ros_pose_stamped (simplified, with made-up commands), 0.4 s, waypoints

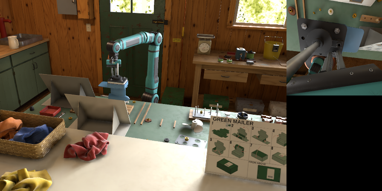R 535 -207 283, 1 0 -100, 35 -94 0, 14. Base. Camera 2325 427 967, -89 -20 -41, -22 97 2
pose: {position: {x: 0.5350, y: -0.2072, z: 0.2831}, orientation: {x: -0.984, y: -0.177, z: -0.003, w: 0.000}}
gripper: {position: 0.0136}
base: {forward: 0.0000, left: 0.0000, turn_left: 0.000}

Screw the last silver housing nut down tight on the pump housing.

pose: {position: {x: 0.5342, y: -0.2055, z: 0.2839}, orientation: {x: -1.000, y: 0.016, z: -0.001, w: 0.002}}
gripper: {position: 0.0069}
base: {forward: -0.0001, left: 0.0001, turn_left: 0.000}
